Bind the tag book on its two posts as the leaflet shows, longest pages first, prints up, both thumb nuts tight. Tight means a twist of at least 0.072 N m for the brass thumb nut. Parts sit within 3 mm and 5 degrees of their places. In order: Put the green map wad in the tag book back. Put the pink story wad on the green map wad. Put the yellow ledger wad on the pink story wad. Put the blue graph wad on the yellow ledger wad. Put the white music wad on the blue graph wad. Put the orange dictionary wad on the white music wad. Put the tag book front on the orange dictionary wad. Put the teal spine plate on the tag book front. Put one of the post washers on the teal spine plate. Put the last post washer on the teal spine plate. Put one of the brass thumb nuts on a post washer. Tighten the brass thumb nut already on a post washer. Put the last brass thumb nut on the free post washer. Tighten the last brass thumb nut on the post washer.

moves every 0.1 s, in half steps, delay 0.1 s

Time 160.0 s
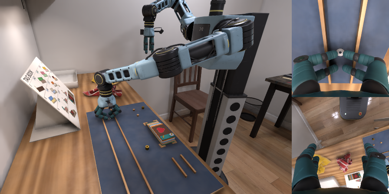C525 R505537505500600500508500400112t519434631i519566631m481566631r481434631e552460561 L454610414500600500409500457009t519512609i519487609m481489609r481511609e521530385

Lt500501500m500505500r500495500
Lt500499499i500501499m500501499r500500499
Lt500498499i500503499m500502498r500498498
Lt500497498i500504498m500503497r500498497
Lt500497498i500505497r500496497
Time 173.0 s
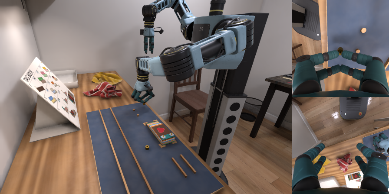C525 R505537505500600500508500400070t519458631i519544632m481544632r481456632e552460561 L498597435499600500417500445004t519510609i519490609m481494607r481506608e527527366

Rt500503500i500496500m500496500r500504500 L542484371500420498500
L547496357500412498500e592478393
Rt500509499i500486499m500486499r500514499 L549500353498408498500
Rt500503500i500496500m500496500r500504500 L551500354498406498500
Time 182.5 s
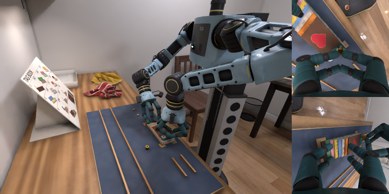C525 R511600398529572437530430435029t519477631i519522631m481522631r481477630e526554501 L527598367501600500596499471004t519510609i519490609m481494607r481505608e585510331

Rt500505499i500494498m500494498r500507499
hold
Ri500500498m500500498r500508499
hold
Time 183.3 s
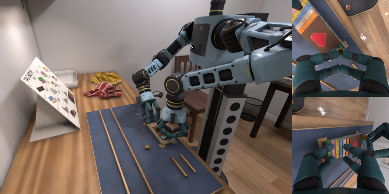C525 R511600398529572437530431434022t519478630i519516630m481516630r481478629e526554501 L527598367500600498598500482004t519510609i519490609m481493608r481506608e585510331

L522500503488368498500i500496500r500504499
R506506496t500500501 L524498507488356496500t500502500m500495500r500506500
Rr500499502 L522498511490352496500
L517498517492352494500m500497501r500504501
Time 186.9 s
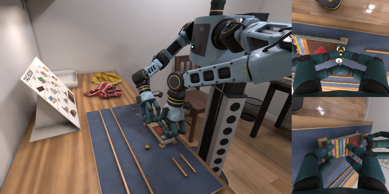C525 R511600398529571436530430435029t518477631i519522631m481522631r481478631e526554502 L524598370489599495543500410004t519510609i519491609m481495607r481506607e585510330

L497500520500632500500
L501500522500646502500
L507500522500650502500
L511500520500650502500
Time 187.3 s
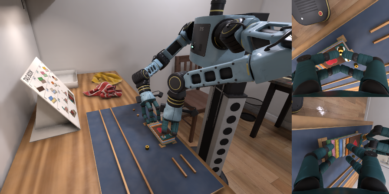C525 R511600398529571436530430435029t518477631i519522631m481522631r481478631e526554502 L524598374489599504464500407004t519510609i519491609m481495607r481506607e585510330

Rr500492502 L515502519500652500500
Rt500500499 L520500515500652500500
L522500511502652500500
L524500507502650500500
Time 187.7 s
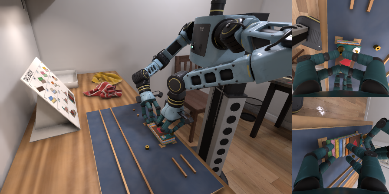C525 R511600398529571436530430435029t518477631i519522631m481522631r481478631e526554502 L527598376497599511405500469004t519510609i519491609m481495607r481506607e585510330

L524502501502652500500
L524502497500652502500
Rt501501501 L522502493500652502500
Rr500492503 L518502487500652500500
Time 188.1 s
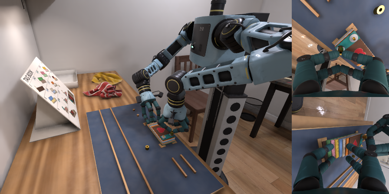C525 R511600398529572436530430435029t519477631i519522631m481522631r481478631e526554502 L531598376506599510416500554004t519510609i519491609m481495607r481506607e584511330

L517502485500652498500
Rt500501500 L513502480500652498500
L507502478500652500500
Rt500501500 L503502478500652500500
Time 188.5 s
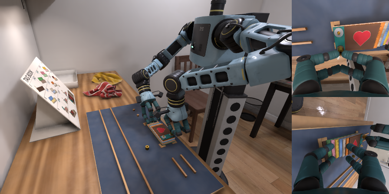C525 R511600398529572436530430435028t519477631i519522631m481522631r481478631e526554502 L533598372512599501489500599004t519510609i519490609m481495607r481506607e583512331

L497502478500652500500
L493502480500652500500
L487502484500652500500
L484502485498652500500
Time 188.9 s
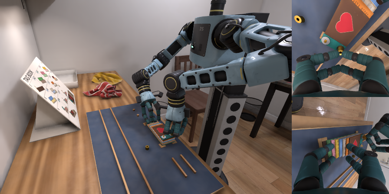C525 R511600398529572436530430435028t519477631i519522631m481522631r481478631e526554502 L532598368509599492570500572003t519510609i519490609m481495607r481506607e583513331

Rr500491503 L480502491498652500500
L478500495498652500500
Rr500491502 L480500499498638500500
L484502501498616500500
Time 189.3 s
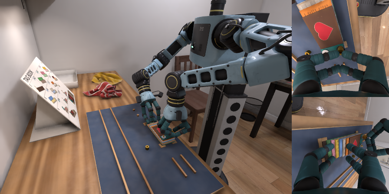C525 R511600398529572436530430435028t519477631i519522631m481522631r481478631e526554502 L528598367499599488600500493003t519510609i519490609m481495607r481506607e583512331

Rt499501500r500490502 L488502504500580500500
L494502502500544500500
hold
hold
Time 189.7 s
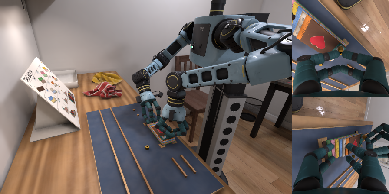C525 R511600398529571436530430435028t518477631i519522631m481522631r481478631e526554502 L526598367495599489591500458003t519510609i519490609m481495607r481506607e584512331

hold
hold
L504500498500476502500t500496497i500506496m500504497r500496497
Rt500501499 L510500498500448500500t500501500i500501500m500499500r500499500
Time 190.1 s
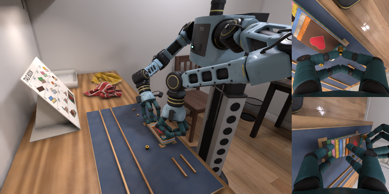C525 R511600398529571436530430435028t518477631i519522631m481522631r481478631e526554502 L526598367495599489592500460004t519510609i519490609m481495608r481506608e584512331

L516502499500410500500t500502500i500498500m500498500r500502500
L520502499498380500500t500505500i500495500m500496500r500504500
Rt501500500 L524500501498362500500r500504499
L524500505500354500500t500502500m500495500r500505500
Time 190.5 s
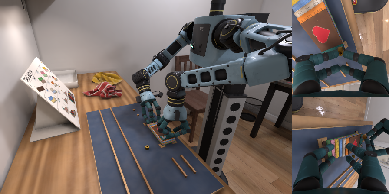C525 R511600398529571436530430435028t518478630i519522631m481522631r481478631e526555502 L529598367502599488598500521011t519514609i519487609m481491608r481509608e583513331

L522500511500352500500r500505501
L518500515500352500500m500496501
Rt500500501 L513500518500352498500
L511500520500352498500
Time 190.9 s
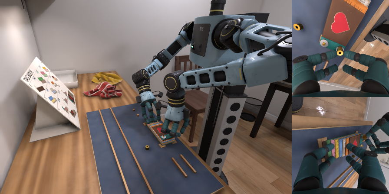C525 R511600398529571436530430435028t519478631i519522631m481522631r481478631e526555502 L532598370511599494547500588013t519514609i519486609m481487609r481513608e583513331

L505500522500352500500
L501500522500352500500
L495500522500354500500
L491500520500354500500
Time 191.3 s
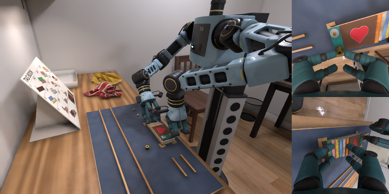C525 R511600398529571436530430435028t519478631i519522631m481522631r481476631e526554502 L533598374512599504463500593013t519514609i519486609m481486609r481514609e583513331

L487500516500352500500
Rt500499501r500492502 L484500511502352500500
L482500509502352500500
Rt499499501 L480500505502352500500
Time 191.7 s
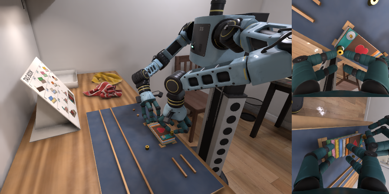C525 R511600398529571436530430435028t519478631i519522631m481522631r481476631e526554502 L530598377504599512405500532013t519514609i519486609m481486609r481514609e584511330

L478500499500352500500
Rr500493502 L478498495500352500500
L480498491500352500500
Rt500498501 L482500485502352500500
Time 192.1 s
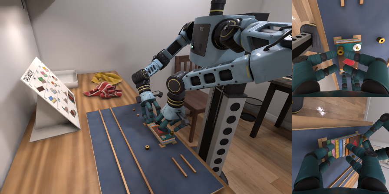C525 R511600398530571437530430435028t518478631i519522631m481522631r481477632e526554502 L526598376494599510415500448013t519514609i519486609m481486609r481514609e585509330

L487500482502352500500
L491500480500352500500
Rr500494501 L495500478500352500500
L499500478500356500500t500495500i500505500m500505500r500496501
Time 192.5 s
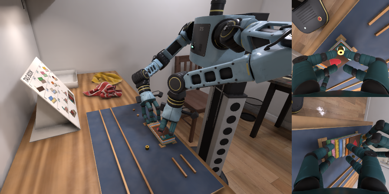C525 R511600398530571437530430435028t519478631i519522631m481522631r481476632e526554502 L523598373488599502485500401013t519514609i519486609m481486609r481514609e585509330

L503500480500376500500
L505500484500408500500t500495500i500505500m500505500r500495500
L504500494500464500500t500501500i500505500m500505500r500495500
Rr500495501 L502502504500522500500i500505500m500505500r500495500
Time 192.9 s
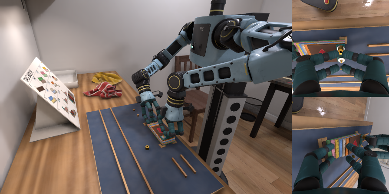C525 R511600398530571437530430435028t519478631i519522631m481522631r481476632e526554502 L524598370489599495541500409004t519511610i519490610m481492609r481509609e584510330

L500502514500578500500t500499499i500501499m500501500r500499500
Rt500497501 L501502518500616500500t500495498i500504497m500503497r500497497
L503502520500638502500t500492496i500507494m500506494r500493494
L507502522502646502500t500491494i500510491m500509492r500491491
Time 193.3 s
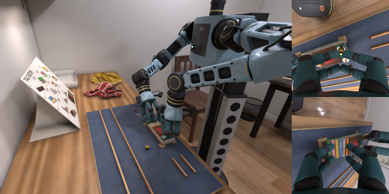C525 R511600398530571437530430435028t519478631i519522631m481522631r481476631e526554502 L523598373488599501486500401004t519511609i519491609m481494608r481506608e585509330

Rr500496501 L511502520502648502500t500492494i500511491r500492493
L515502519500648500500
L518502515500648500500
L522502511500648500500
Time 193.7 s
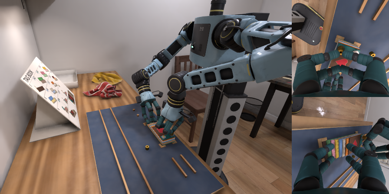C525 R511600398530571437530430435028t519478631i519522631m481522631r481476631e526554502 L526598376494599510416500446004t519511609i519491609m481495607r481505607e585509330

L522502507502650500500
Rr500497501 L524502503502650500500
Rr500497500 L522502497502650500500
Rt499497500 L520502493502650500500
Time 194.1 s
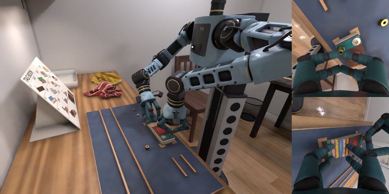C525 R511600398530571437530430435028t519478631i519522631m481522631r481476631e526554502 L530598376504599511405501530004t519511609i519491609m481495607r481505607e584511330

L518502489502648500500
Rt500496501 L517502485502648500500
Rr500498501 L511502482502650500500
L507502480500650500500
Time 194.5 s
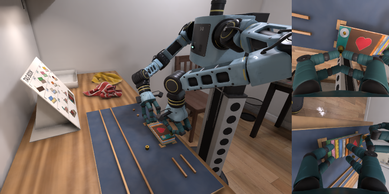C525 R511600398530571437530430435028t518477630i519522631m481522631r481476631e526554502 L533598374512599505461500592004t519510609i519491609m481495607r481505607e583512331

L503502480500650500500
L499502480500650500500
Rr500499501 L493502482500650500500
L489502484500650500500
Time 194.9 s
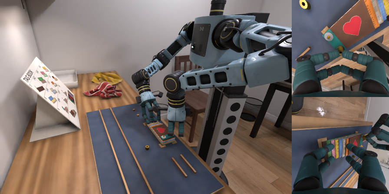C525 R511600398530571437530430435028t519478630i519522631m481522631r481477631e526554502 L533598369511599494545500589004t519510609i519490609m481495607r481505607e583513331

Rt500496502 L484500487500650500500
L482500491498650500500
L480500495498648500500
Rt500496502r500499501 L478502499498644500500
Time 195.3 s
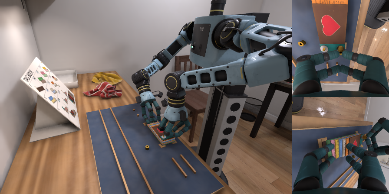C525 R511600398530571437530430435028t519478631i519522631m481522631r481477631e526554502 L529598367502599488597500523004t519510609i519491609m481495607r481505607e583513331

L482502503500624500500
L486502506500598500500
L492500504500562500500
hold
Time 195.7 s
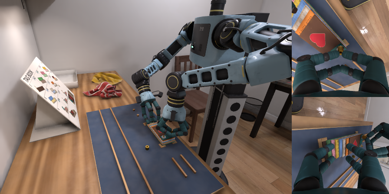C525 R511600398530571437530430435028t519478631i519522631m481522631r481477631e526554502 L526598367495599489593500462004t519510609i519491609m481495607r481505607e584512331

Rt500495502r500500501
hold
hold
hold
L506502500500476500500t500496497i500506496m500504497r500496497
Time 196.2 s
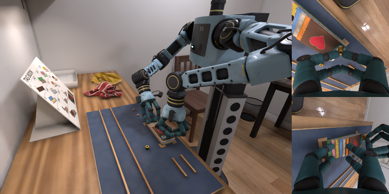C525 R511600398530571437530430435028t519478631i519522631m481522631r481477632e526554502 L526598367495599489591500458004t519510609i519491609m481495607r481505607e584512331

L510502498500448500500t500501500i500501500m500499500r500499500
Rr500500499 L516502499500410500500t500502500i500498500m500498500r500502500
Rt500494501 L520500501500380500500t500505500i500495500m500496500r500504500
L524500503498362500500
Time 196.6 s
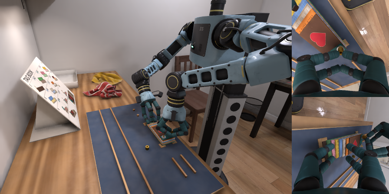C525 R511600398530571437530430435027t519478631i519522631m481522631r481477631e526554502 L528598367499599488600500491006t519512609i519490609m481493607r481507608e583513331

L524500507500356500500t500502500m500495500r500505500
L522500511500354500500m500496501r500504501
L518500515500352498500m500496501r500504501
L513500516500352498500m500498501
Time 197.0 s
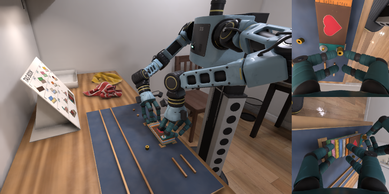C525 R511600398530571437530430435028t519478631i519522631m481522631r481477631e526554502 L532598369508599491573500568013t519515609i519486609m481488608r481512608e583514331

L511500520500352498500m500498501r500502501
L507500522500352500500
Rr500501501 L501500522500352500500
L495500522500352500500
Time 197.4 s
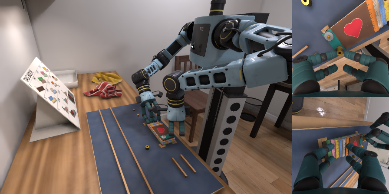C525 R511600398530571437530430435028t519478631i519522631m481522631r481477631e526554502 L533598372513599500495500600013t519515609i519486609m481486608r481514609e583513331

L491500520500352500500
L487500518500352500500
Rr500501500 L484498513500352500500
L482498509502354500500
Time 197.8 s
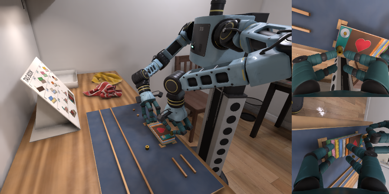C525 R511600398530571437530430435028t519478631i519522631m481522631r481477631e526554502 L531598376508599509420500561013t519515609i519486609m481486609r481514609e584511331

Rt500494502 L480500505502354500500
L478500499502352500500
Rr500501500 L478500495500352500500
L480500489500352500500
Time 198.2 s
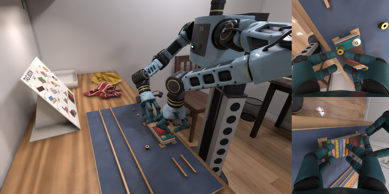C525 R511600398530571437530430435028t519478631i519522631m481522631r481477631e526554502 L527598377497599512402500479013t519515609i519486609m481486609r481514609e584509330

Rr500502500 L482500485500352500500
Rt500493501 L487500482500352500500
L491500480502352500500
L497500478500352500500
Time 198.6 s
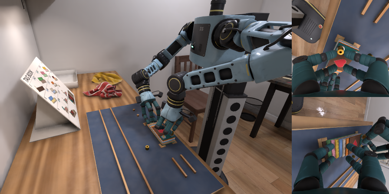C525 R511600398530571437530430435029t519477631i519522631m481522631r481477631e526554502 L524598374489599506453500412013t519515609i519486609m481486609r481514609e585509330

L501500478500356500500t500495500i500505500m500505500r500495500
L503500480500376500500
L504500486500408502500t500495500i500505500r500495500
L502500494500464502500t500501500i500505500m500505500r500495500
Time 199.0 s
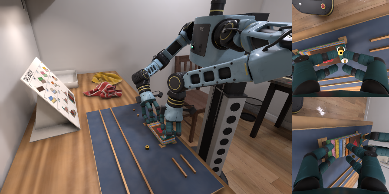C525 R511600398529571436530430435029t519477631i519522631m481522631r481477631e526554502 L524598370488599496530500405005t519511609i519489609m481489609r481510609e584510330

L500500504500522500500i500499500m500505500r500495500
R506506496t499495502 L500502514500578500500i500499500r500495500
L499502518500616500500t500498499i500502499m500501499r500499499
L503500522500638500500t500495498i500507496m500504496r500495496
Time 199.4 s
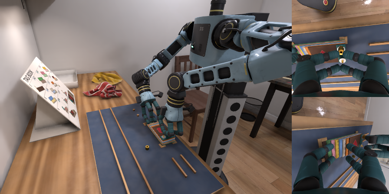C525 R511600398529571436530430435029t518477631i519522631m481522631r481478631e526554502 L523598371488599498515500401006t519512609i519490609m481493609r481506610e584510330

Rt500495501 L507500522500644500500t500495497m500505495r500495494
L511500520500646502500m500504496r500496496
L513500518502648502500i500507495m500505497r500496496
Rt500496501 L518500515502648502500t500495497i500508495m500505497r500495497
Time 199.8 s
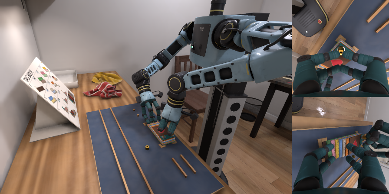C525 R511600398530571437530430435029t518477631i519522631m481522631r481478631e526554502 L525598375491599508437500423004t519511609i519491609m481494607r481506608e585509330

L520500511500648500500m500505496r500495496
Rr500501501 L522500507500648500500t500494496i500509494m500506496r500494496
L522500503500648500500
L522502497500648500500t500493496i500510493m500507495r500493495
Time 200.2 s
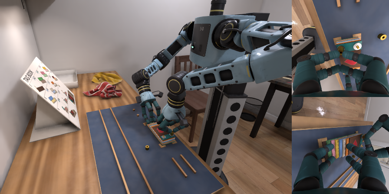C525 R511600398529571437530430435029t518477631i519522631m481522631r481478631e526554502 L528598377500599512400500498004t519511609i519491609m481494607r481505608e584510330

L520502493500648500500
L518502489500648500500t500493495i500512492m500508494r500492494
Rt501496501r500500501 L515502484502650500500
L511502482502650500500
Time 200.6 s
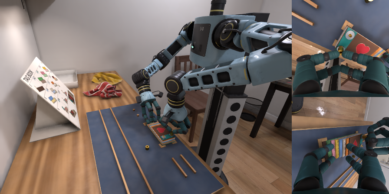C525 R511600398529571436530430435029t518477631i519522631m481522631r481478631e526554502 L532598375509599508434500575004t519510609i519490609m481494607r481505608e584512331

Rt501497501 L507502480500650500500
L503502480500648500500
L497502480500648500500
L493502482500648500500
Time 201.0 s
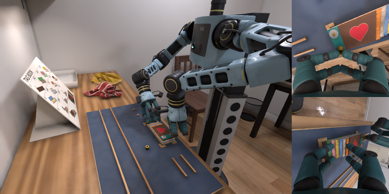C525 R511600398529572436530430435029t519477631i519522631m481522631r481478631e526554502 L533598371512599498515500599004t519511609i519491609m481494607r481505608e583513331

L489502484498648500500
Rt500497500 L484502487498650500500
Rr500499500 L482502491498650500500
L480502495500648500500
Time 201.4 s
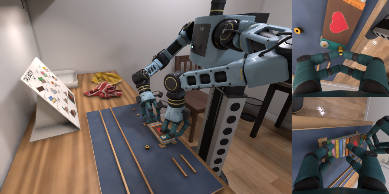C525 R511600398529572436530430435029t519477631i519522631m481522631r481478631e526554502 L531598368506599489585500552004t519511609i519491609m481494607r481505608e583513331

Rr500499501 L480502499500644500500
L482502503498624500500
L486500504498598500500
L492500504498560500500
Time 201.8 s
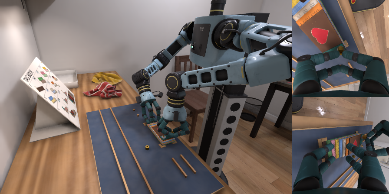C525 R511600398529571436530430435029t519477631i519522631m481522631r481478631e526555502 L527598367497599488597500476004t519511609i519491609m481494607r481505608e583512331

hold
hold
Rr500498502 L502502500
Rt500498502
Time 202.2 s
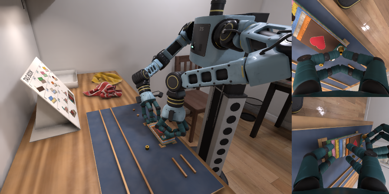C525 R511600398529571436530430435029t519477631i519522631m481522631r481478631e526555502 L526598367495599489591500458004t519511609i519491609m481494607r481505608e584512331

hold
L504502500500488500500t500496497i500506496m500504497r500496497
L508502498500464500500t500501500i500501500m500499500r500499500
L514502498500430500500t500502500i500498500m500498500r500502500
Rt499497500r500497501 L520502499500394500500t500505500i500495500m500496500r500504500
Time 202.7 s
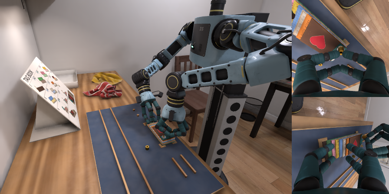C525 R511600398529571436530430435028t519478632i519522631m481522631r481478631e526554502 L526598367496599488595500469004t519512609i519491609m481493608r481506608e583513331

L524500501500370500500t500504500
L524500503498358500500t500501500
L522500509500354500500i500498500m500496500r500505500
Rt500498500r500497501 L518500513500354500500m500496501r500505501
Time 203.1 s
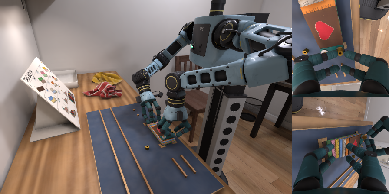C525 R511600398529571436530430435029t518477631i519522631m481522631r481478631e526555502 L530599368505599489591500541012t519515609i519487609m481490608r481509608e583514331

L515500517500352500500
L513500518500352498500m500498501
L509500520500352498500
L503500522500352500500
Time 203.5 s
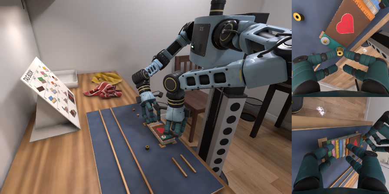C525 R511600398529571436530430435029t518477631i519522631m481522631r481478631e526555502 L533599371512599497527500596012t519514609i519486609m481486608r481514609e583514331

Rt501498501 L497498522500352500500
L493498522500352500500
Rt501499501 L489500520500354500500
Rr500496502 L485500516500354500500
